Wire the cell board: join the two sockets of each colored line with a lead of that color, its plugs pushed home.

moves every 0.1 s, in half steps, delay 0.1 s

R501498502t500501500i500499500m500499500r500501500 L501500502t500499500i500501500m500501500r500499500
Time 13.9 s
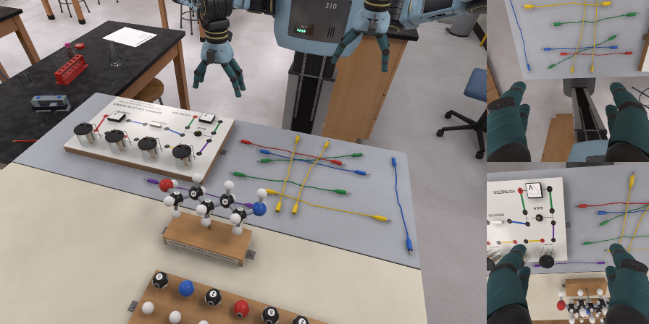C545 R485613445500600500594500467112t519434631i519566631m481566631r481434631e458568516 L582592446500600500406500533112t519566631i519434631m481434631r481566631e656552460

R509502508504500499500t500512500i500488500m500488500r500512500 L498502501497506502500t500488500i500512500m500512500r500488500
R521506519512502496500 L493510498492516503500
R543518535523504491500t500511500i500489500m500489500r500511500 L487522492483534507500t500489500i500511500m500511500r500489500
R568528555538508484500t500510499i500490499m500490499r500510499 L481534487473552515500t500489500i500511500m500511500r500489500
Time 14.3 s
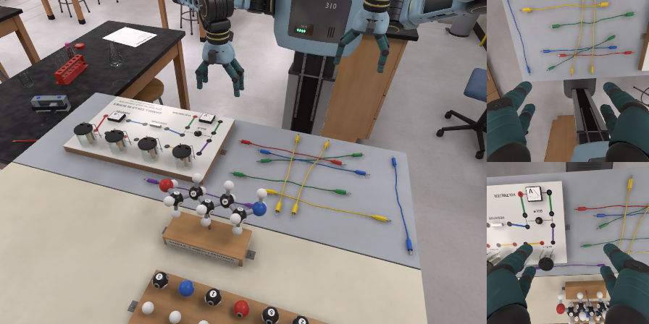C545 R486613446501600504594500466095t519445631i519556632m481556632r481444632e458568515 L581593445499600498407500537096t519555631i519444631m481444631r481556631e656552460

R589538571550508480500t500511500i500490500m500490500r500510500 L475546483467568522500t500489500i500511500m500511500r500489500
R602546581559510476500t500511500i500489500m500489500r500511500 L471554481464580529500t500489500i500511500m500511500r500489500
R610550585563510474500t500512500i500489500m500489500r500511500e522536462 L472558479463586534500t500489500i500511500m500511500r500489500e557560510
R612552589566512471500t500512500i500489500m500489500r500511500e523542463 L475560479467588539500t500489500i500511500m500511500r500489500e567572517
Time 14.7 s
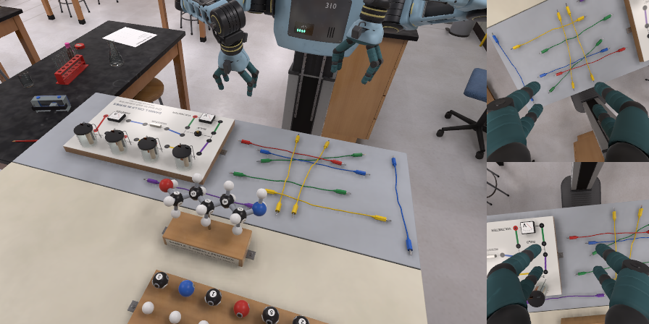C545 R500619457512595529592500462071t519457631i519545631m481545631r481455631e460572511 L577601442484597484427499568071t519543631i519455631m481455631r481545631e660557459

R612552589566512471500t500512500i500489500m500489500r500511500 L476560478470590544500t500489500i500511500m500511500r500489500e572578527
R611554590566512469500t500512500i500489500m500489500r500511500 L478562477476590548500t500488500i500511500m500511500r500489500e567582530
R611556590565512467500t500512500i500488500m500488500r500512500 L478562474482590550500t500488500i500512500m500512500r500488500e556576528
R609558591564512465500t500512500i500488500m500488500r500512500 L481564471489588553500t500489500i500512500m500512500r500488500
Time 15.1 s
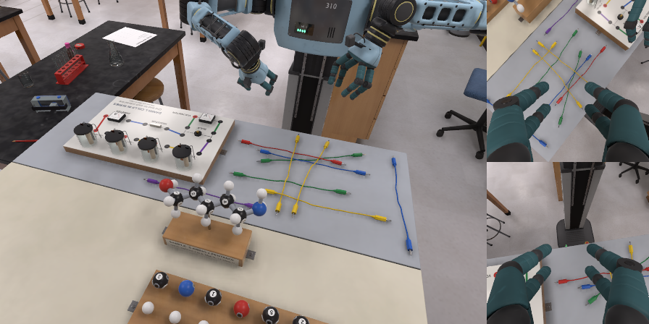C545 R518628471528576558590500456044t519472631i519532632m481532632r481468632e463579506 L572610438454588486469499595045t519529632i519468632m481468632r481532632e670568462

R607558588562512467500t500512500i500487500m500487500r500513500 L482564469496586552500t500494499i500507499m500507499r500493499
R602558584560512466500t500506500i500487500m500487500r500513500 L485562466501582552500t500497499i500506499m500506499r500494499
R587550575552512469500t500504500i500494500m500494500r500506500 L486552468503570545500t500495498i500507498m500507498r500493498
R568540559539510476500i500498499m500498499r500502499e518564497 L488540474503554538500t500488496i500518494m500518494r500482494
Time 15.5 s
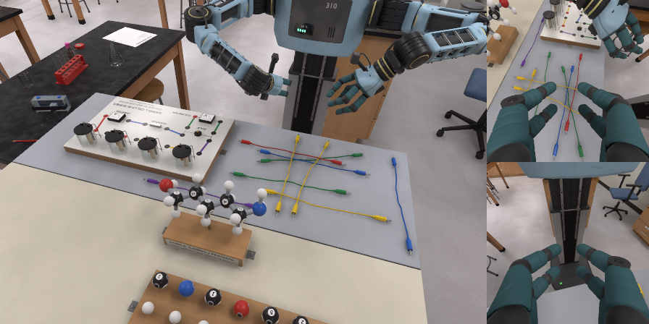C545 R535636485543547577587500451018t519484631i519518632m481518632r481482632e466591503 L569620434432572513516498599027t519521631i519477631m481477631r481523631e674579464

R544526540525508484500t500508497i500490496m500490496r500510496 L491526484502536526500t500495499i500509498m500509498r500491498
R525514524t500501500i500497500m500497500r500503500 Lt500488496i500520492m500520492r500480492
R509506513506502495500 Lt500507503i500492503m500492503r500508503
Lt500508503
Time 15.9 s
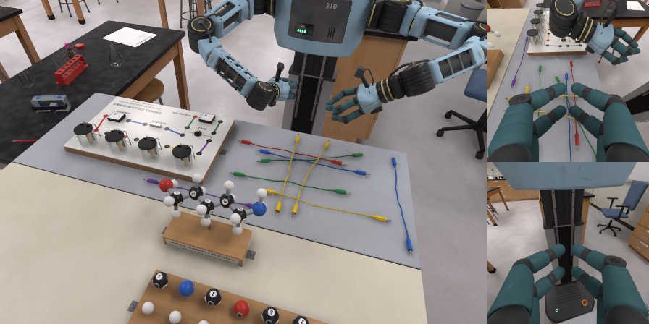C545 R543640491550532581585500448008t519488630i519513630m481513630r481487630e468600503 L567624431426561528536500593000t519510628i519493626m481493626r481507626e670584460

hold
hold
hold
hold
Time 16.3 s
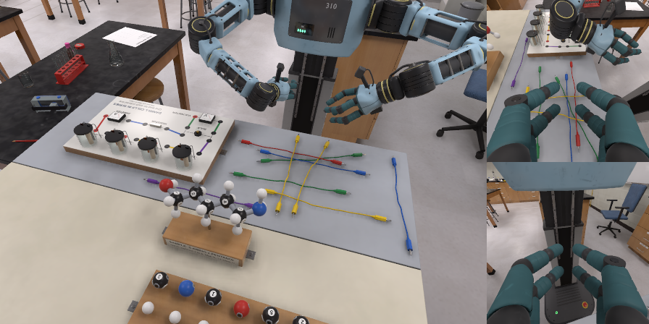C545 R543640491550531581585500448012t519486631i519514631m481514631r481486631e468600503 L567624431426561528536500593023t519520631i519481631m481481631r481519631e670584460

hold
L499498506
R499498506
hold
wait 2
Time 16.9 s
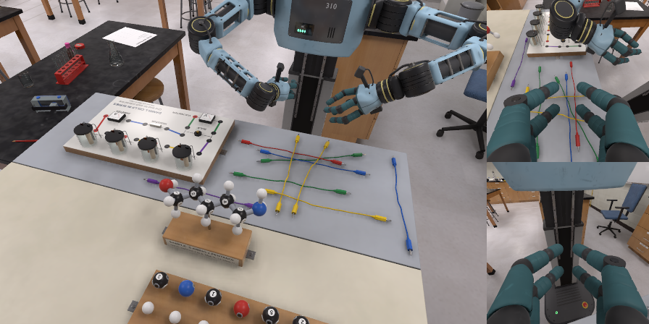C545 R543640492550531581585500448012t519486631i519514631m481514631r481486631e468600503 L567624432426561528536500593023t519520631i519480631m481480631r481520631e670584460

hold
B504500505
B514501519
R499500498 B527501537
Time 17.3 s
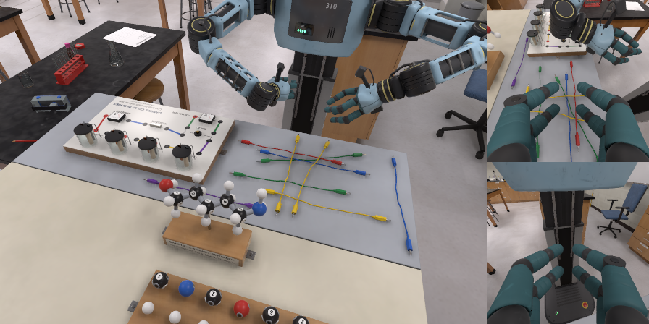C545 R543640491549531582586500449012t519486631i519514631m481514631r481486631e468600502 L568624431426561527535500594023t519520631i519480631m481480631r481520631e671584460

R500502493 B537502550
B542503557
B542503556
B536502549
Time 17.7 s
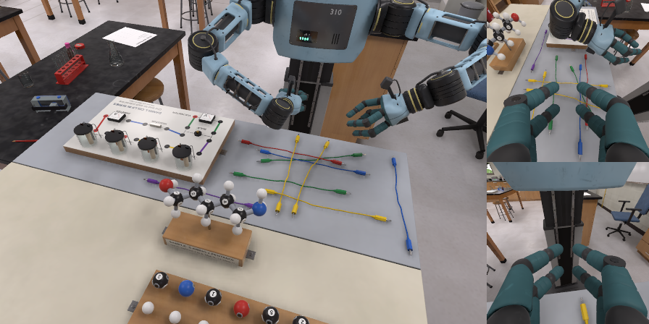C545 R548640470536530588593500462012t519486631i519514631m481514631r481486631e472600475 L582624414423561516520500598023t519520631i519480631m481480631r481520631e678584460

B526502535
B512501517
hold
hold
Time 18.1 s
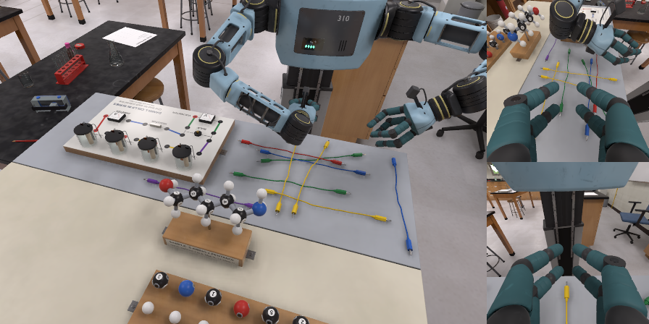C545 R553640459528531591596500471012t519486631i519514631m481514631r481486631e477600452 L592624407421561509512500599023t519520631i519480631m481480631r481520631e685584461

hold
hold
L501502494502500499500
hold
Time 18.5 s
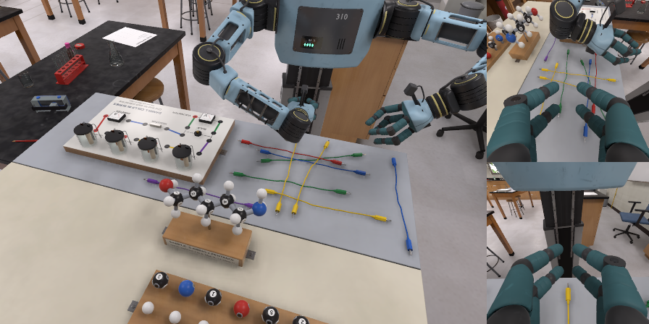C545 R552640460529531591595500470012t519486631i519514631m481514631r481486631e478600453 L591624408421561509512500599023t519520631i519480631m481480631r481520631e684584460

hold
L498498507
hold
hold
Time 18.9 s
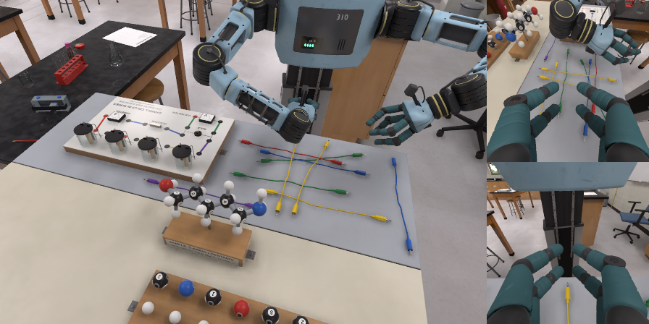C545 R553640460528531591595500470012t519486631i519514631m481514631r481486631e477600453 L591624408422562510512500599023t519520631i519480631m481480631r481520631e684584460

hold
hold
hold
R500518503t500494500i500506500m500506500r500494500
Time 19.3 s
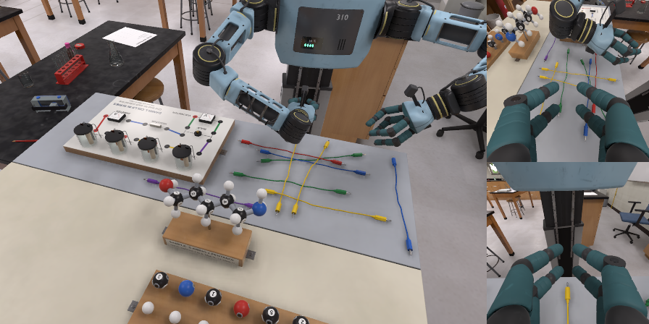C545 R553640460528531591595500470012t519486631i519514631m481514631r481486631e478600453 L591624407422562510512500599023t519520631i519480631m481480631r481520631e684584460

R498540501
R500578500
R500606500e533546498
R500622500
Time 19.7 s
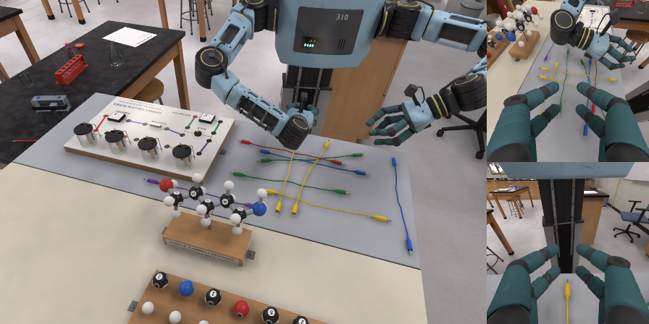C545 R553647460528530591595500470023t519480631i519520631m481520631r481480631e479603453 L591624408422562510512500599023t519520631i519480631m481480631r481520631e684584460

R500618500
R500594503
R500566503
R500538503
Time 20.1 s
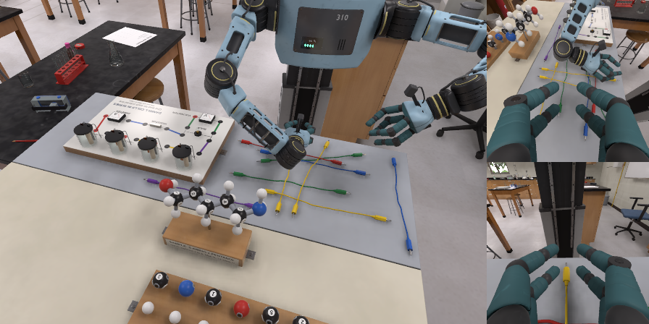C545 R553665459528530591595500470024t519480631i519520631m481520631r481480631e485611453 L591624407422562510512500599023t519520631i519480631m481480631r481520631e684584460

hold
hold
hold
hold
hold
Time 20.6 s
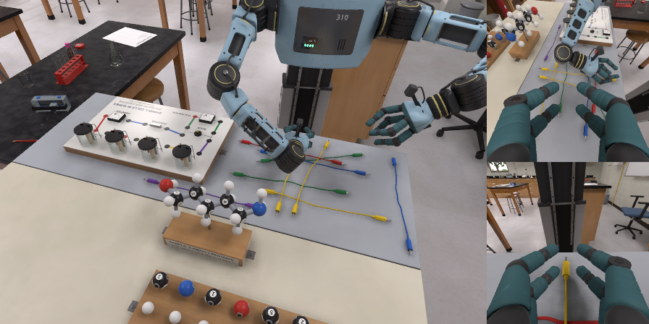C545 R553668459528531591595500470024t519480631i519520631m481520631r481480631e487614454 L591624408422562510512500599023t519520631i519480631m481480631r481520631e684584460

R495506504t500502499i500496499m500496499r500504499
R494516505t500507498i500490497m500490497r500510497
R495528506498498501500t500502499i500496499m500496499r500504499
R495534506t500506498i500491497m500491497r500509497
R496532505t500499500i500500501m500500501r500500501
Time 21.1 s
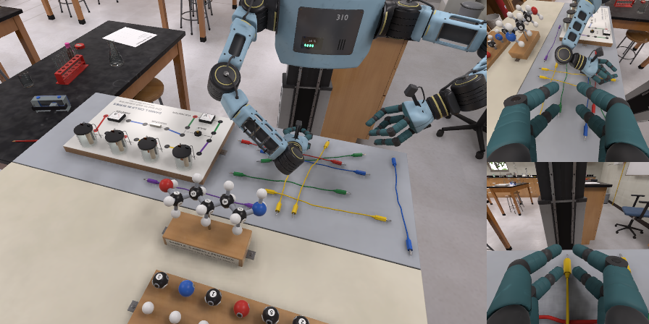C545 R552671460528531591596500471014t519484630i519514630m481514630r481486630e487615454 L591624408422562510512500599023t519520631i519480631m481480631r481520631e684584460

R497524502t500504499i500493498m500493498r500507498
Rt500498501i500501501m500501501r500499501
R498506501t500504500i500494498m500494498r500506498
Rt500498501i500501501m500501501r500499501
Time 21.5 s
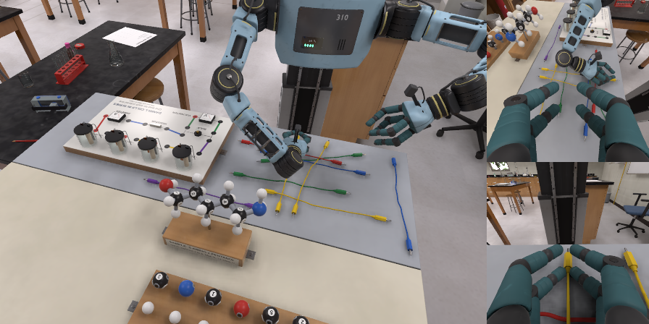C545 R552675460527531591596500471009t519486630i519510629m481510629r481490629e489617454 L591624408422562510512500599023t519520631i519480631m481480631r481520631e684584460

Rt500504499i500493498m500493498r500507498
Rt500499501i500506502m500505502r500495502
Rt500499501m500506502
Rm500507502r500493502
Rm500507502r500493502
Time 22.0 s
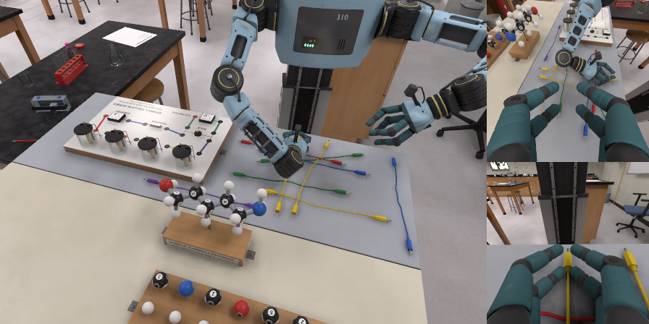C545 R552675460527531591596500471010t519486631i519512630m481511630r481489630e490617454 L591624408422561510512500599023t519520631i519480631m481480631r481520631e684584460

R498500504500500500500t500504500i500496500m500500502r500500502
Ri500496500m500498501r500502501
Rt500504500m500497501r500503501
Rt500504500i500496500m500495500r500505500
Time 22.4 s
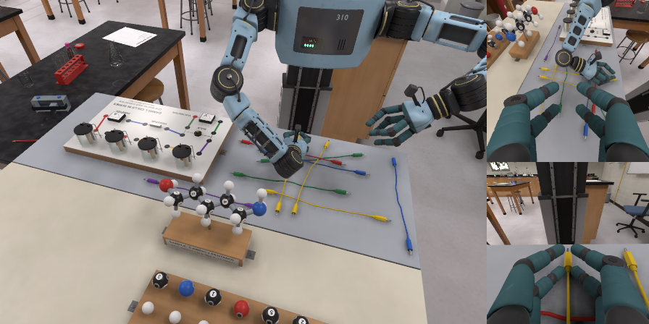C545 R552675460527531591596500471006t519489631i519511631m481512631r481489631e489617454 L591624407422561510512500599023t519520631i519480631m481480631r481520631e684584460

Rt500504500i500496500m500495500r500505500
Rt500504501m500494500r500506500
Rt500504500i500496500m500499499r500500499
Rt500501499i500498499m500495498r500505498
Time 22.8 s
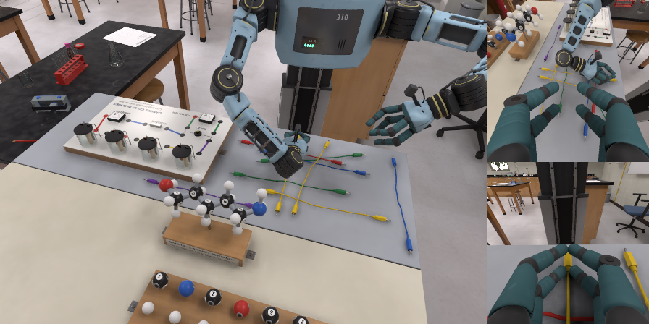C545 R552675460527531591596500471000t519493631i519508631m481510632r481491632e489617454 L591624408422562510512500599023t519520631i519480631m481480631r481520631e684584460

Rt500506497i500491496m500488495r500512495
Rt500510495i500484493m500481492r500519492
Rt500513494i500481490m500477489r500523489
hold
Rm500478488
R498500501
R496488495496504501500e492488496 L501496502
R493470488494508502500e478472494 L507492502
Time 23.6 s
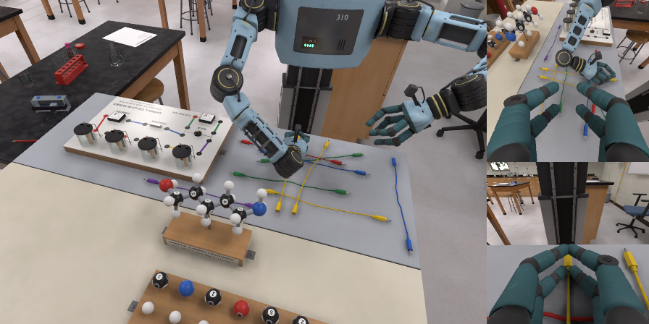C545 R552675460527531591596500471000t519495630i519506630m481509632r481492632e489617454 L591624408422561510512500599023t519520631i519480631m481480631r481520631e684584460

R488440474488514504500 L514486502500500503500
R484416462485520506500 L521482502501500504500
R482394451482524506500 L526478501501498504500
R480384445480526507500e435422506 L530478500501498504500
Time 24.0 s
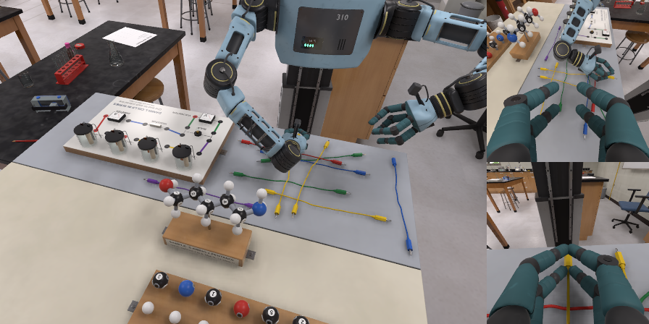C545 R551668456532536587594500465000t519495630i519506630m481509632r481492632e483611454 L593623407421561510512500599023t519520631i519480631m481480631r481520631e685584461

R477378442480528510500 L533482501499498506500
R479376441480528510500 L537488500500500507500
R480376443481528511500 L540492500500500507500
R480376443481528511500 L540496500500500507500
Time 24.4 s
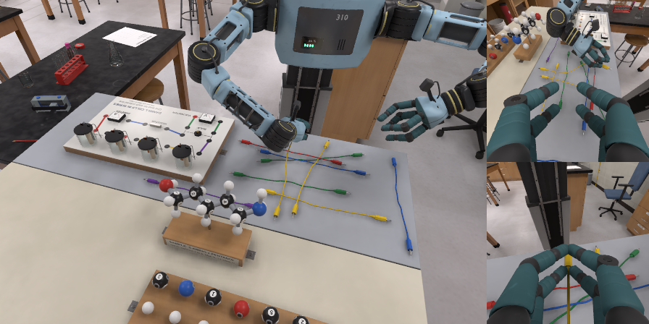C545 R548649447543548577587500452000t519495630i519506630m481509632r481492632e473598455 L598620407419558509511500599023t519520631i519480631m481480631r481520631e687584465

R480376443482528513500e469428515 L540498500500498507500
R480376443481530514500e475430513 L540500500502498506500
R482376441482528516500e486428511 L540500500502500506500
R482376441483528515500e493434508 L542500499500500507500
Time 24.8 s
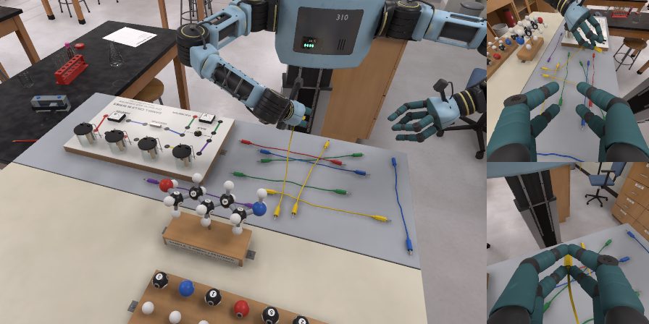C545 R545630437550559564579500438000t519495630i519506630m481509632r481492632e467587458 L605619407417555509511500599023t519520631i519480631m481480631r481520631e689585468

R482376441483528515500e501432504 L542500499500500507500
R479376441483530515500 L542498499500498507500
R471380437485536516500 L542498499
R459388431486542518500e502464506 L538498502499498506500e505516514
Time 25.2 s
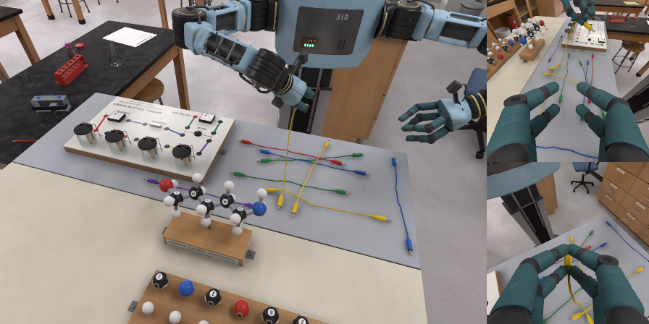C545 R542611426553569549568500427000t519495630i519506630m481509632r481492632e466576460 L611619406415551509510500599023t519520631i519480631m481480631r481520631e690585471

R438410419489554518500e497450517 L538498502500500507500e504526512
R423436413490562517500 L536500501500500507500e502532513
R425462419492560516500 L530500500e500530507
R437482437494548512500 L523500501500498503500e502520509
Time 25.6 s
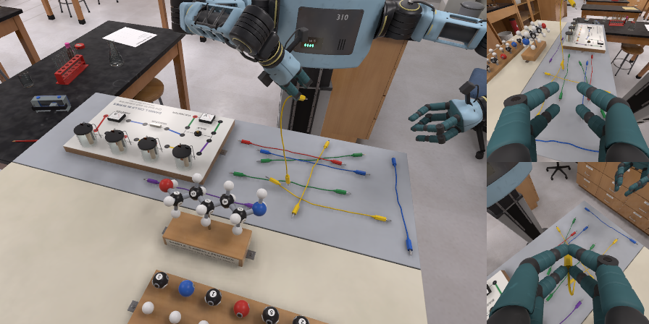C545 R535596413556577530546500411000t519495630i519506630m481509632r481492632e465568462 L618619406413548508510500600023t519520631i519480631m481480631r481520631e691588474

R459494461496530508500 L514500502e500514503
hold
hold
hold
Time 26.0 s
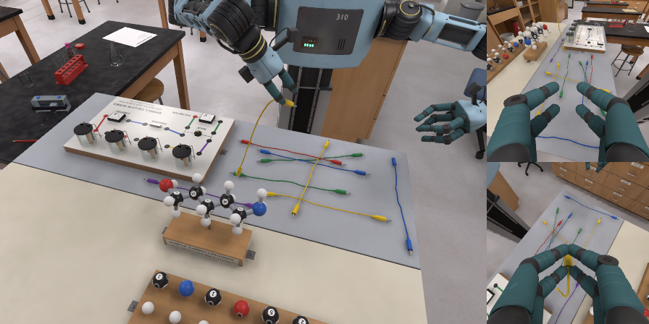C545 R527594405557581516527500404000t519495630i519506630m481509632r481492632e464566464 L621619406412547508509500600023t519520631i519480631m481480631r481520631e692591475

R498500501498502501500
hold
hold
hold
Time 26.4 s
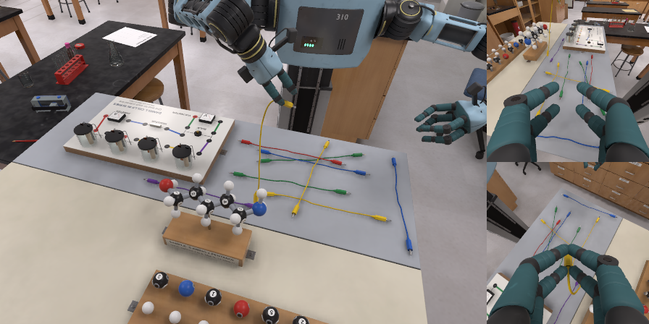C545 R526594404557581515526500403000t519495630i519506630m481509632r481492632e464566464 L621619406412547508509500600023t519520631i519480631m481480631r481520631e692591475

L500498503
hold
hold
hold
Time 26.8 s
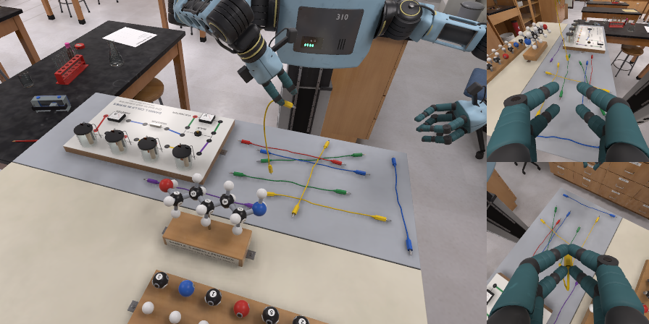C545 R526594404557581515525500403000t519495630i519506630m481509632r481492632e464566464 L621619406412547508509500600023t519520631i519480631m481480631r481520631e692591475

hold
hold
hold
hold
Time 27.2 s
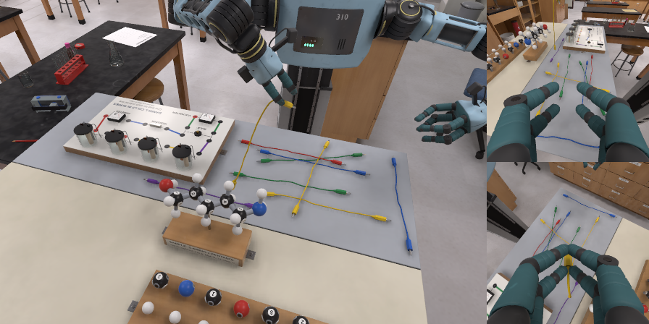C545 R526594404557581515525500403000t519495630i519506630m481509632r481492632e464566464 L621619406412547508509500600023t519520631i519480631m481480631r481520631e692591475

hold
hold
hold
hold
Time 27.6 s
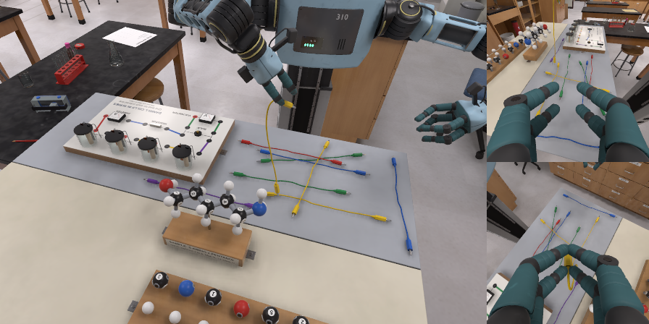C545 R526594404557581515525500403000t519495630i519506630m481509632r481492632e464566464 L621619406412547508509500600023t519520631i519480631m481480631r481520631e692591475

hold
hold
B498502497
B492511485
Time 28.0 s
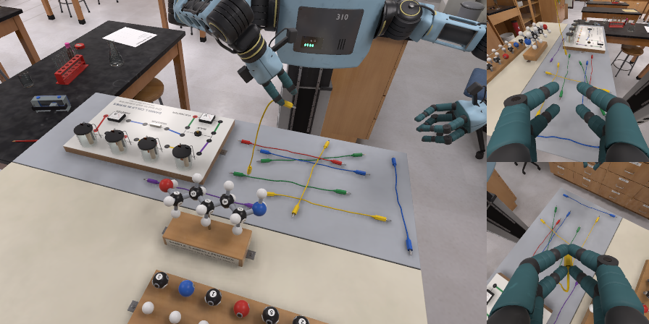C545 R526594404557581515525500403000t519495630i519506630m481509632r481492632e464566464 L621619406412547508509500600023t519520631i519480631m481480631r481520631e692591475

B484524467
B476536452
B473541446
B474539448
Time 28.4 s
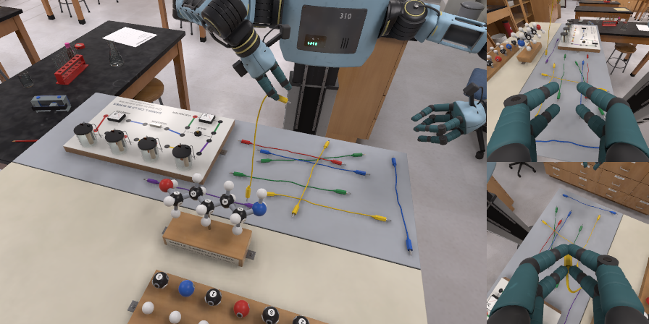C545 R524594413558581510517500401000t519495630i519506630m481509632r481492632e468565479 L619619407413548515517500598023t519520631i519480631m481480631r481520631e697591471

B479531459
B488518476
hold
hold
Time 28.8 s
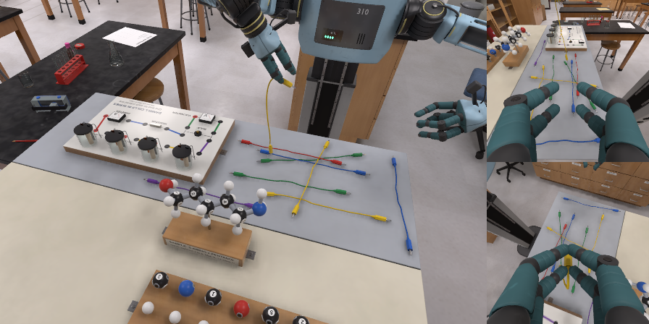C545 R529593428558581502505499400000t519495630i519506630m481509632r481492632e479566499 L622619410415547526529501596023t519520631i519480631m481480631r481520631e703591462

hold
hold
hold
hold
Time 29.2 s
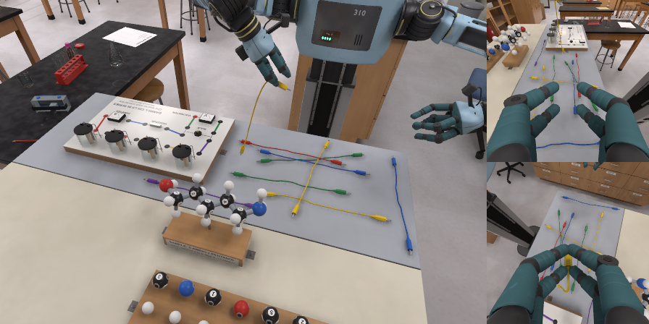C545 R526594427559581503505500400000t519495630i519506630m481509632r481492632e478566499 L619619409416547526529500596023t519520631i519480631m481480631r481520631e703591462

hold
hold
hold
R498498504
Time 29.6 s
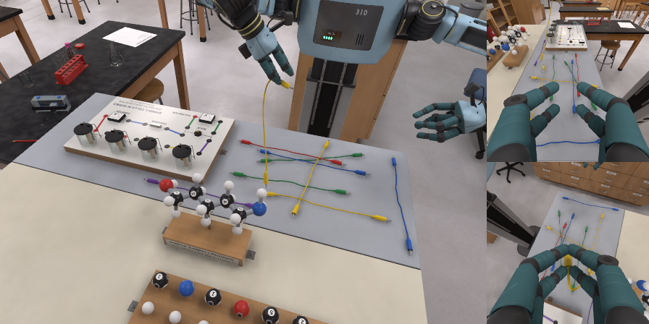C545 R527594427558581503505500400000t519495630i519506630m481509632r481492632e478566499 L620619409416547526529500596023t519520631i519480631m481480631r481520631e703591462

hold
hold
hold
hold
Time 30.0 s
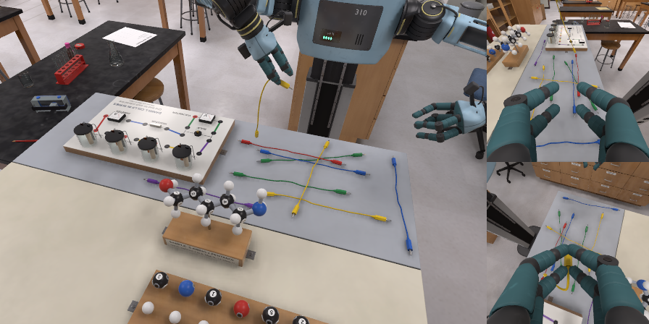C545 R527594427558581503505500400000t519495630i519506630m481509632r481492632e478565499 L620619409416547526529500596023t519520631i519480631m481480631r481520631e703591462

hold
R505512504499500496500 L501500502
R511528504500500493500 L506504501e498512501
R521554505501500484500 L510508500e497518500
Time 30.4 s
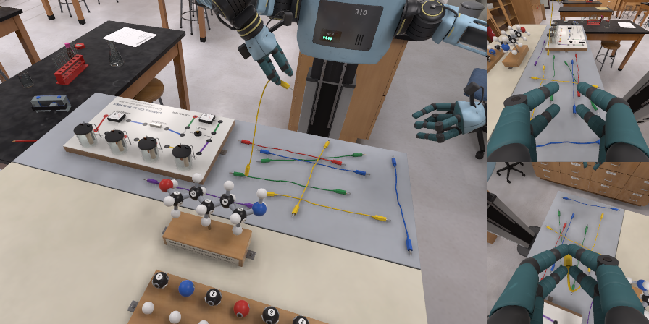C545 R527594427559581503505500400000t519495630i519506630m481509632r481492632e478566499 L620619409416547526529500596023t519520631i519480631m481480631r481520631e703591462

R532576503502500479500 L513512498e497528502
R548592504501500474500 L518514497e496530501
R564596505501500474500 L521518495e494536502
R582596507501500477500 L524518495e494534502
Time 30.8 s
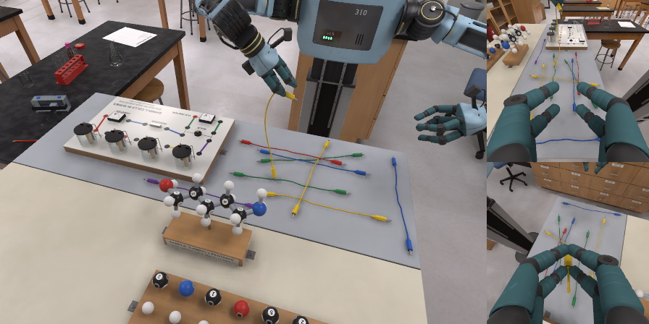C545 R532604427566575503505500400000t519495630i519506630m481509632r481492632e476572499 L622621409416547526529500596023t519520631i519480631m481480631r481520631e703594463

R596592509500500480500 L524518495e493534500
R607588511500500483500 L524518495e492536503
R612586510500500483500 L524518495e491536502
R613586509500500483500 L524518495e490538503
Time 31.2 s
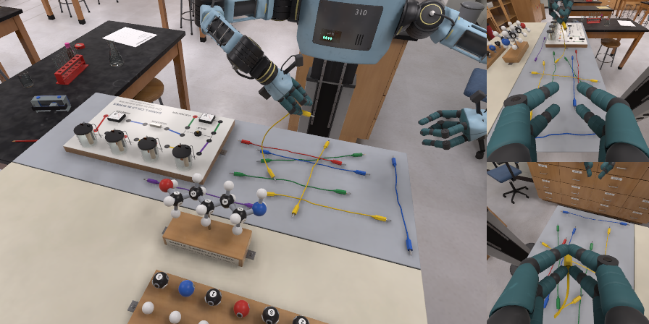C545 R546619428574567504505500400000t519495630i519506630m481509632r481492632e476579497 L625624407416547526529500596023t519520631i519480631m481480631r481520631e703599464

R613586509501500484500 L524518495e490536503
R612588510501500484500 L524518495e487538502
R610592508499502486500 L522518496e486538501
R609594509499502486500 L522518496e486536501
